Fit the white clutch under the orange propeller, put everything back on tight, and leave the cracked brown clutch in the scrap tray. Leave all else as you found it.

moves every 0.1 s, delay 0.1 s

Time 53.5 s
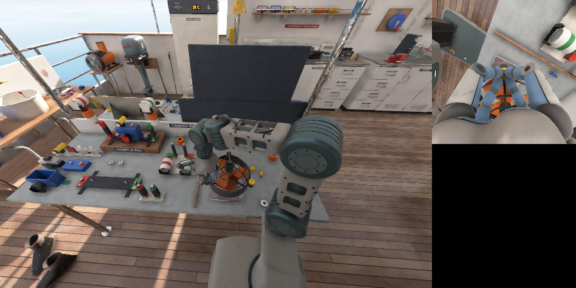C545 R490643337500600501524499597013t500485657i515500657m500516657r483500657e547554299 E509545

R499505499499437499500
R499505499500437500500r502500500
R499505499500438500500i502500501
R499505499500438499500t500499501
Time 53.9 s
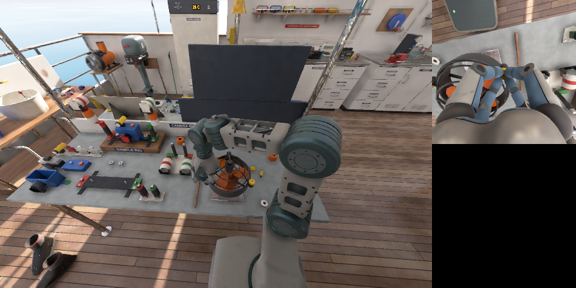C545 R490642337500600501439499579012t500484657i515500657m500516658r483500658e547554300 E509545

R499505499500437499500
R499505499500437499500
R499505499499437499500r502500500
R500505499499438499500i502500501
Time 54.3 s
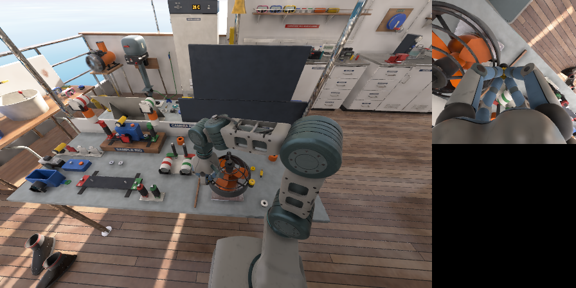C545 R490642337500600501400500503012t500484658i515500657m500515658r484500658e547554300 E509545

R500505499500438500500t500499500i503500501r502500499
R500505499500437500500m500501499
R500505499500437500500
R499505500500438500500
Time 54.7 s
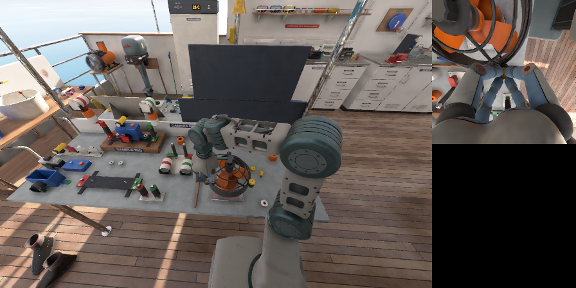C545 R490642337500600500435500424012t500484658i516500657m500515657r484500658e547554300 E509545

R499505499500438500500m500501500
R499505499500437499500m500501501
R499504500500439499500i502500502
R499500500500457500500m500501501
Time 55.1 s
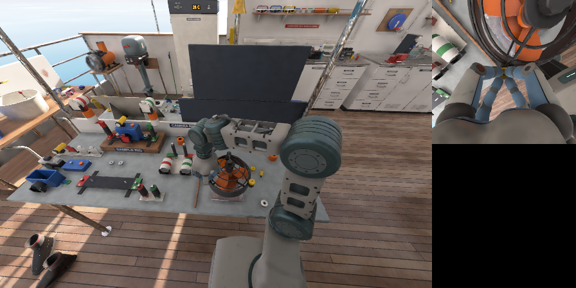C545 R490642337500600500518500402013t500484657i516500657m500516657r485500657e547555300 E509545

R500495500499482500500t500500501
R500495500499515500500r500500501
R500497500500543500500t500501500i499500500r499500501
R500499499500557500500t500501499i498500499m500499500r499500500
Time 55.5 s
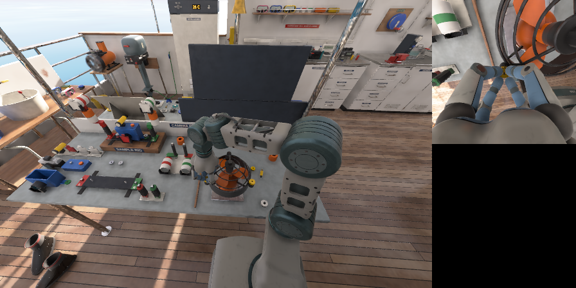C545 R490641337500600500544500410014t500483658i518500659m500517658r485500657e548554300 E509545

R500500500500561500500
R500500501500561500500i499500499e502502501
R500500500500561500500
R501500499500561500500
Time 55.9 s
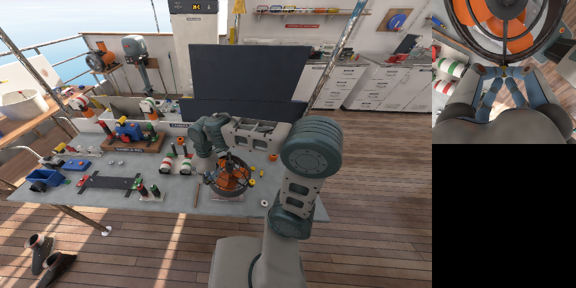C545 R490641337500600500461500408012t500484657i516500658m500516658r484500657e548554300 E509545

R499500500500561500500
R499501500500561500500
R501500500500561500500
R501500500500561500500
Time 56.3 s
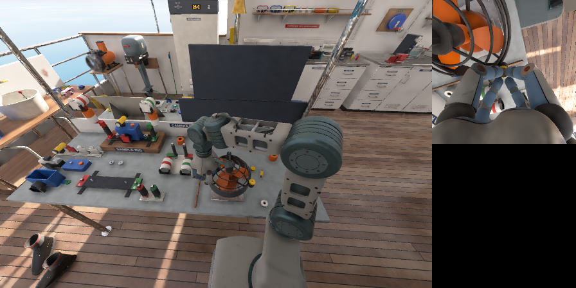C545 R490641337500600500404500473012t500484657i516500658m500516658r484500657e548554300 E509545

R500500500500561500500
R500500500500561500500
R500500500500561500500
R500500500500561501500
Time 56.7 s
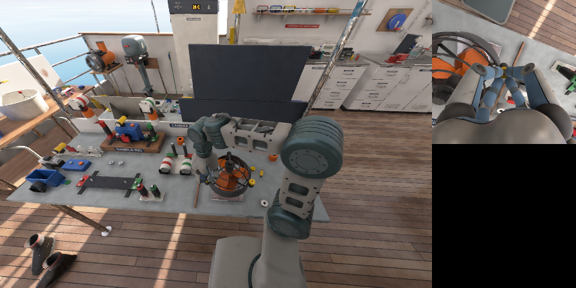C545 R490641337500600500418500558012t500484657i516500658m500516658r484500657e548554299 E509545

R500500500500561501500
R500500500500561500500
R499500500500561500500
R499500500500561500500
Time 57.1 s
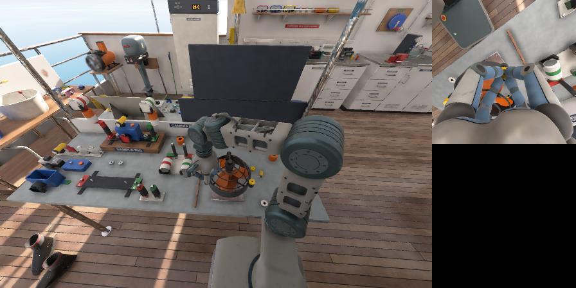C545 R490641337500600500494500600012t500484657i516500658m500516658r484500657e547554299 E509545

R501500500500561500500e502501501
R501500500500561500500
R501500500500561501500
R500500500500561501500
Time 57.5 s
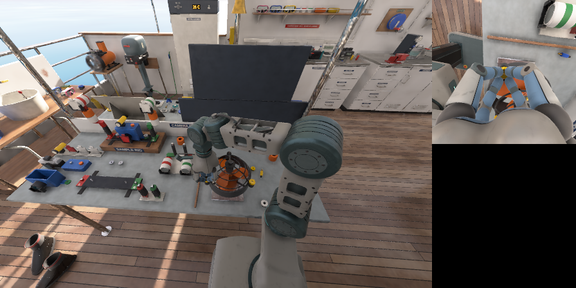C545 R490641337500600500574500567012t500484657i516500658m500516658r484500657e547554299 E509545

R500500500500559500500
R500500500500541500500
R500500500500518500500
hold
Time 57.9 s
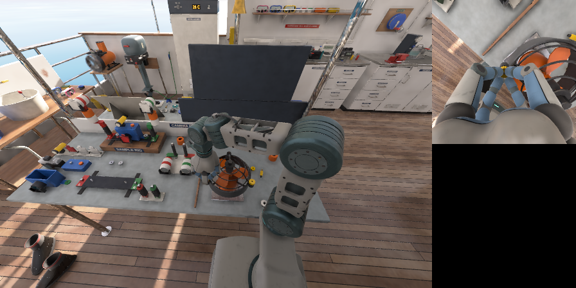C545 R490641337500600500600500495012t500484657i516500658m500516658r484500657e547553299 E509545

hold
R500505500
R500510500500495500500
R500508500500474500500
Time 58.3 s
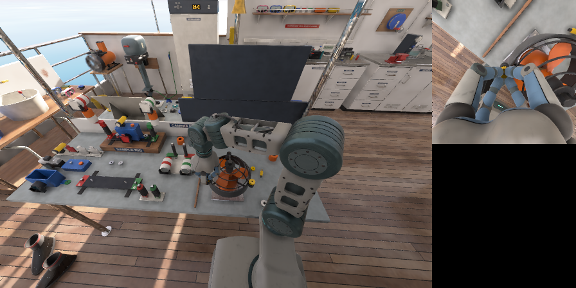C545 R490641337500600500600500492012t500484657i516500658m500516658r484500657e547553299 E509545

R500506500500452500500
R500506500500441499500m500501500
R499506500500438499500
R499505500499438500500
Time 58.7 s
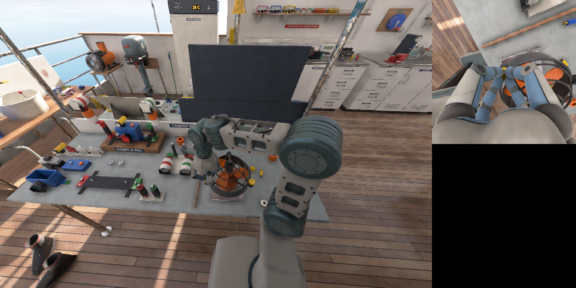C545 R490642337500600501588500547012t500484657i516500657m500515657r484500657e547554299 E509545

R499505500499438500500t500499500m500501501
R499505500499438500500
R499505500499438499500i502500501
R499505500499437499500m500502502
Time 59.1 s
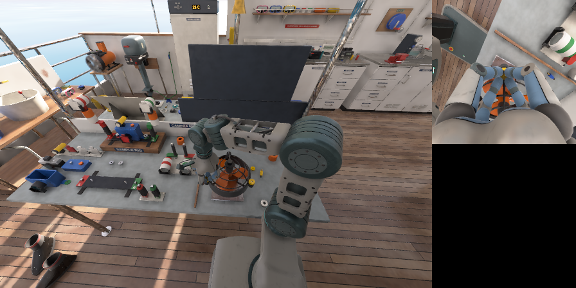C545 R490642337500600501519499598012t500484657i515500657m500515657r484500657e547554299 E509545

R499505500500437500500
R499505499500438500500i503500502
R499505499500438499500m500503502
R499505499499438499500m500504502
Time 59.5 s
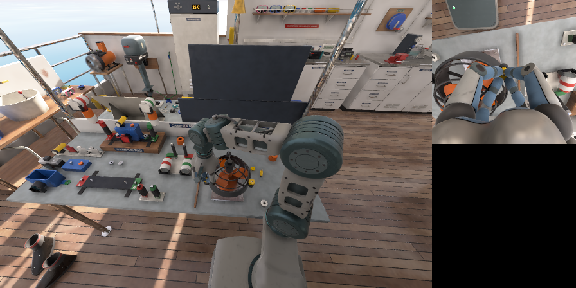C545 R490642337499600501436499576012t500484657i515500657m500514657r484500657e547554299 E509545

R499505499499438499500i504500502
R499505499500438499500t500501500r501500500
R499505499500438499500t500501501m500505503
R499505499500438499500i505500502
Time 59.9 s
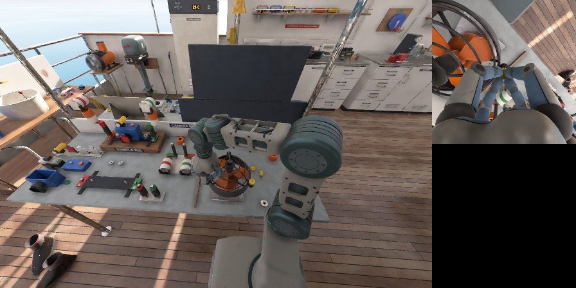C545 R490642337500600500400500498012t500483657i515500657m500514657r484500657e548554300 E509545

R499505499500437499500m500506503
R499505499500437500500
R499505499499438500500t500501499m500507503r500500501
R499505499500438499500i502500501
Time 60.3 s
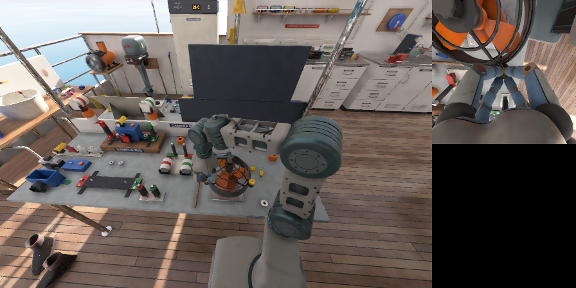C545 R490642337500600500439500421011t500484658i518500658m500514657r484500657e548554300 E509545

R499505499500438499500i501500501
R499505499500438500500i500500501m500508504
R500505499500442500500i499500500
R500500499500462500500i498500499r498500500
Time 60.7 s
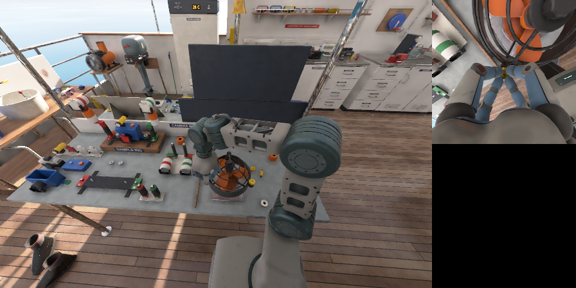C545 R490642337500600500523500403011t500484657i519500659m500514657r485500658e548555300 E509545

R500496499500489499500m500509504
R500496500500522500500i497500498
R500497500500547500500m500498498
R500499500500558500500m500494497
